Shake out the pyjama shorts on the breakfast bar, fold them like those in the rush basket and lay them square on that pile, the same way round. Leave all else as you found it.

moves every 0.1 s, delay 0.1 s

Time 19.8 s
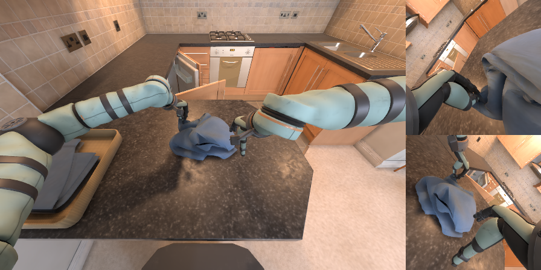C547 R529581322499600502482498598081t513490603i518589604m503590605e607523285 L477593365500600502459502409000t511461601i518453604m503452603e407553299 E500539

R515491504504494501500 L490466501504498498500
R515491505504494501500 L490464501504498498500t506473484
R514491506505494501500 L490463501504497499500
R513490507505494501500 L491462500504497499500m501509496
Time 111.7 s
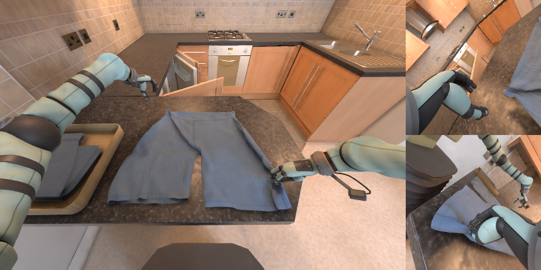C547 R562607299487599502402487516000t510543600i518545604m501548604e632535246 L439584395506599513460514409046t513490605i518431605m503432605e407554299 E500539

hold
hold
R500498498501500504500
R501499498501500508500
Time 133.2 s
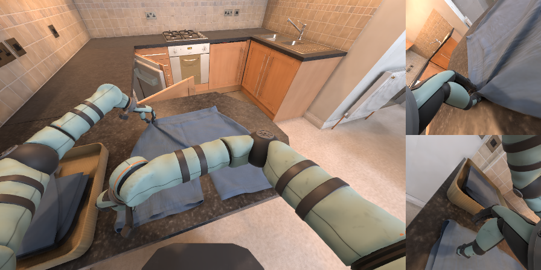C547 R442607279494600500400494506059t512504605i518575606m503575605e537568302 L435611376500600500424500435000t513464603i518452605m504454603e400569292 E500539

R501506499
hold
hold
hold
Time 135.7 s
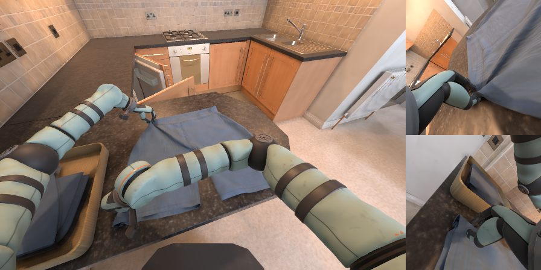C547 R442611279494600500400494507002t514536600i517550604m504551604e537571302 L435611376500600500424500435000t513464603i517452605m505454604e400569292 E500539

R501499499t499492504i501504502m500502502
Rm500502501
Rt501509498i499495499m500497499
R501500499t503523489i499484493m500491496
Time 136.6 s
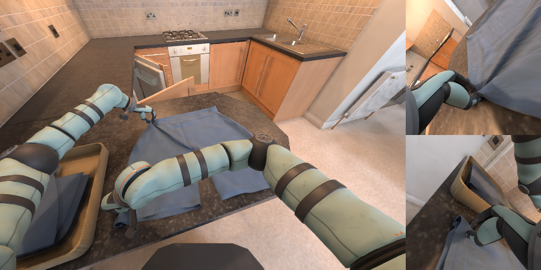C547 R442611279495600500400495507001t513535602i518548604m502549604e537571302 L435611376500600500424500435000t513464603i517452605m505454604e400569292 E500539

Rt505530482m501487495
hold
Ri498479489
hold
Rt504531481i498478489m503488494
R502495500 L501496499
R503487500501501499500 L502492500500499500500
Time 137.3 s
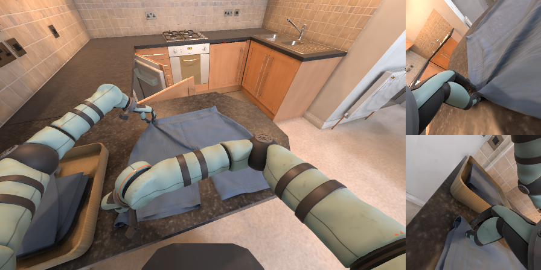C547 R442611279495600500400495507000t514535603i518548605m504548605e537570302 L435611376500600500424500435000t513464603i517452605m505454604e400569292 E500539

R505482500t504531481 L503489500
R506480500500501498500m499487494 L504488499500499500500
R507478501 L505487499
R508476502500501499500 L505486500501498500500
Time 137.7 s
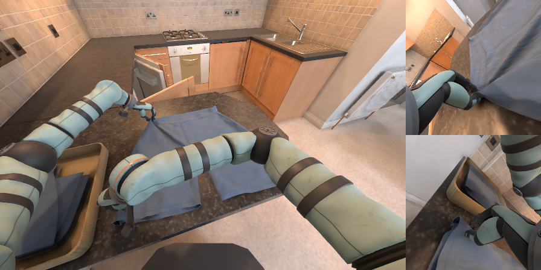C547 R444602280497600500400497508000t514535603i518547605m505548605e538564303 L436606376500600500424500434000t513464603i517452605m505454604e400567292 E500539

R510475502500501498500i498478488 L506485501
R511474502 L507485501500498500500
R512474502500501498500 L508484501
R513473503500501498500 L509484501500499500500
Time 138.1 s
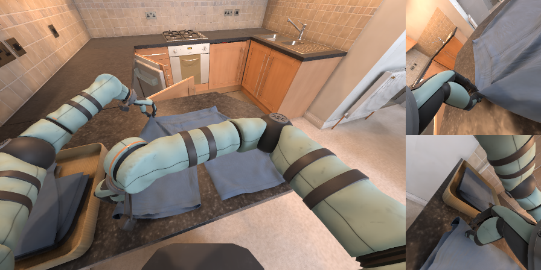C547 R449592281499600501400499510000t514535603i518547605m504548605e541554305 L439601377500600500426500432000t513464603i517452605m505454604e401564293 E500539

R515472504 L509484501500499500500
R517472505 L510484501
R519473505 L512485502
R521473505 L513485503
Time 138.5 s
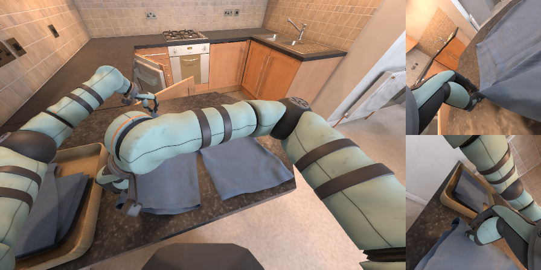C547 R456580284500600501401500510000t514535603i518547605m504548605e547546307 L443594379500600500427500432000t513464603i517452605m505454604e403561295 E500539

R522474506 L513486503
R522475506e520490501 L513486503
R522477506 L513487502
R521480506 L513488502
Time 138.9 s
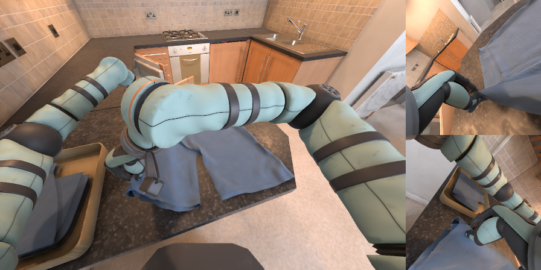C547 R464570286500600501401500510000t514535603i518547605m504548605e554541307 L448590380500600500427500432000t513464603i517452605m505454604e406558297 E500539

R520482506 L512489502
R520483505 L512490502
R519484505 L512491502
R518487505 L511492502
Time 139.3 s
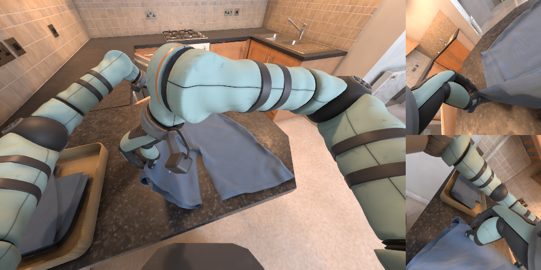C547 R473562290500600500401500510000t514535603i518547605m504548605e565536307 L453585382500600500427500432000t513464603i517452605m505454604e411555300 E500539

R517488504 L510494501
R516489504 L509494501
R511492502 L507495501
R505496500
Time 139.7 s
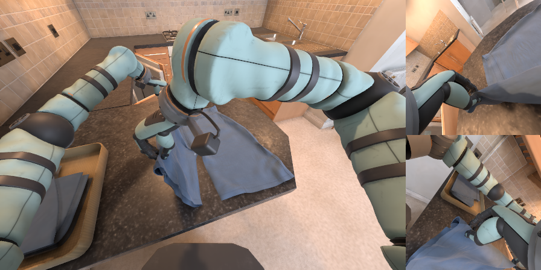C547 R479559292500600500401500510000t514535603i518547605m504548605e571534306 L456584383500600500427500432000t513464603i517452605m505454604e413554301 E500539

hold
hold
hold
hold
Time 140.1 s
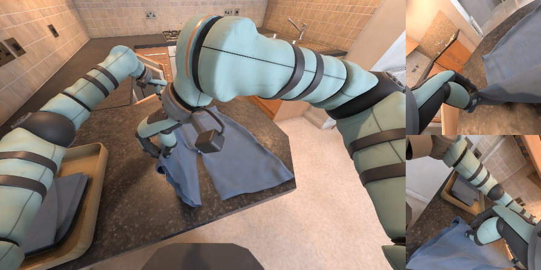C547 R480558292500600500400500510000t514535603i518547605m504548605e572534305 L457583383500600500427500432000t513464603i517452605m505454604e414554302 E500539

hold
hold
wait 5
B501498500
B504489500
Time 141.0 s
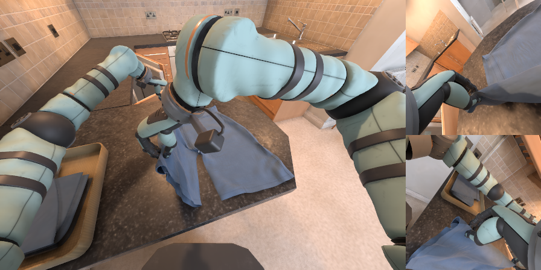C547 R480558292500600500401500510000t514535603i518547605m504548605e572534306 L457583384500600500427500432000t513464603i517452605m505454604e415554302 E500539

B508475500
B512462500
B515452500
B517447501
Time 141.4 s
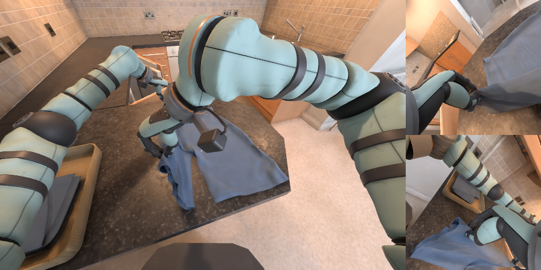C547 R481558292501600501401500510000t514535603i518547605m504548605e578535307 L458584384501600500427501432000t513464603i517452605m505454604e420554304 E500539

B517447501
B515452500
B512460500
B509472500
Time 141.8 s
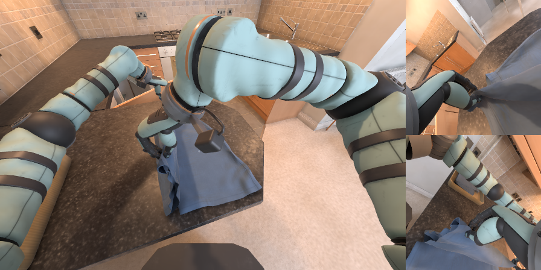C547 R479558292500600500401500510000t514535603i518547605m504548605e572534305 L456583383500600500427500432000t513464603i517452605m505454604e414554301 E500539

B505486500
hold
hold
hold
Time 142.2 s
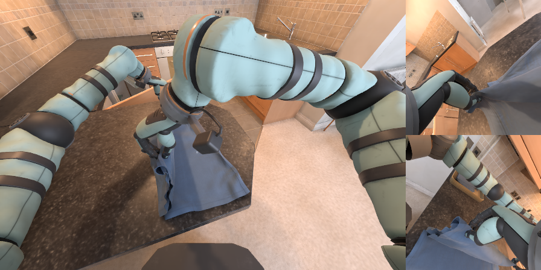C547 R479558291500600500401500510000t514535603i518547605m504548605e570534305 L456583383500600500427500432000t513464603i517452605m505454604e413554301 E500539

hold
hold
hold
hold
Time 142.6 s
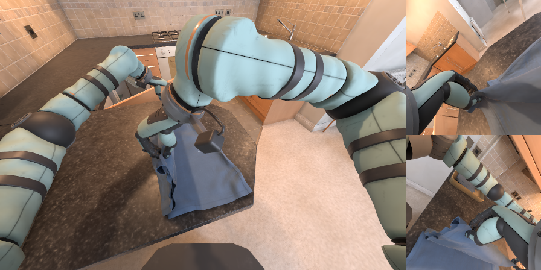C547 R480558292500600500401500510000t514535603i518547605m504548605e572534305 L457583384500600500427500432000t513464603i517452605m505454604e414554302 E500539

hold
hold
R507501500500500501500 L502501499
R515504503500499502500 L505503500500499500500
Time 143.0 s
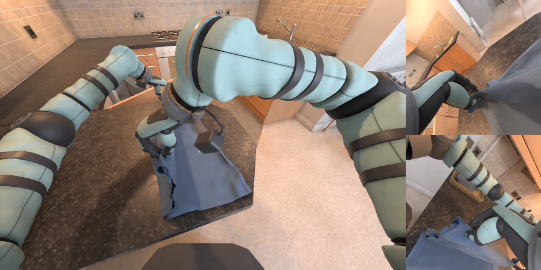C547 R480558292500600500400500510000t514535603i518547605m504548605e573535305 L457584384500600500427500432000t513464603i517452605m505454604e415554302 E500539

R519506504500498503500 L507504500
R519507504 L507504500500499500500
R519508503500499502500 L506504500500499500500
R520509503501498503500 L506505500500499500500
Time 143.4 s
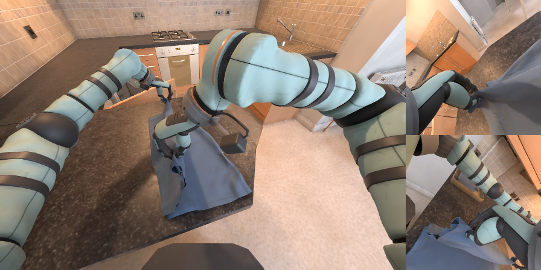C547 R487562294496600500400496508000t514535603i518547605m504548605e582541304 L459586384500600500428500431000t513464603i517452605m505454604e416555302 E500539

R521511504501498504500 L506506500500498500500
R523513504500498504500 L507507501
R524514505500498504500 L508508501501498500500
R524516505500498504500 L508508500
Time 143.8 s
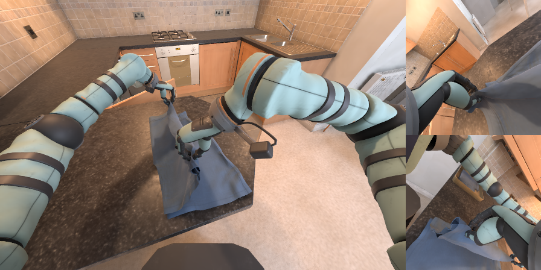C547 R497568297490599501401490505000t514535603i518547605m504548605e595552299 L462590385500600500430500429000t513464603i517452605m505454604e418557303 E500539

R523518504500498504500t504532481 L507507500500498501500
R522519504500497506500e524534479 L506508501499498501500
R522520504500497507500m500486493e523536476 L507508500498499501500
R521521503500498506500t504532480 L507507500498499502500
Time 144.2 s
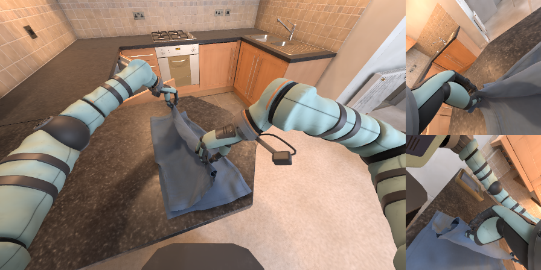C547 R506576299481598500402481501000t514535603i518547605m505549606e606566290 L465595386499600499432499427000t513464603i517452605m505454604e421558304 E500539

R519522502500498506500i498477488 L506507500499499502500
R517521502500498506500 L505506500499499502500
R514520502500498505500 L504506499
R512519501500498505500 L504505499499499501500
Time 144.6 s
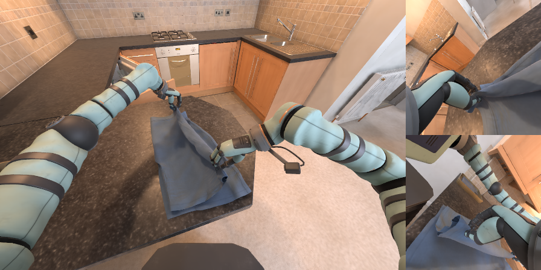C547 R514586301472596499404472498000t515535603i518548605m508548606e613577279 L467598387496600496433495426000t513464603i517452605m505455604e425559305 E500539

R511517501500498504500 L502504499498499501500
R510516501500498504500 L503503499
R508515500500499504500 L503503499499500501500
R507513500500499503500 L502503499
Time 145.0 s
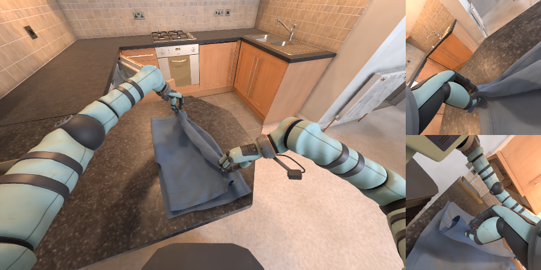C547 R519595302465594498407465496000t515535603i518548605m508548606e616584270 L469601387495600494433492426000t513464603i517452605m505455604e429559305 E500539

R504507499
hold
L499498498500499500500
hold
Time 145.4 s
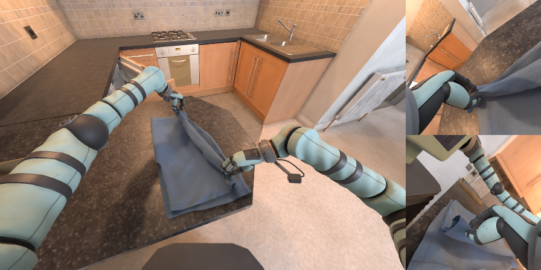C547 R520598302463593498407463495000t515535603i518548605m508548606e616586269 L469602387494600494433492426000t513464603i517452605m505455604e429559306 E500539

L499498498
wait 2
R499499499 L499499498
hold
R499498499
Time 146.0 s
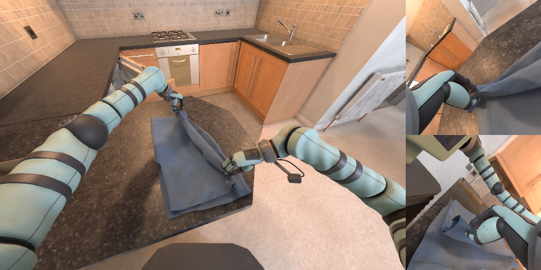C547 R520598302463593498407463495000t515535603i518548605m508548606e616586269 L469602387494600493434491426000t513464603i517452605m505455604e429559306 E500539

R499498499 L499498498
hold
hold
R501500499500499503500 L500499498
R503502500500499507500 L501500498500500501500
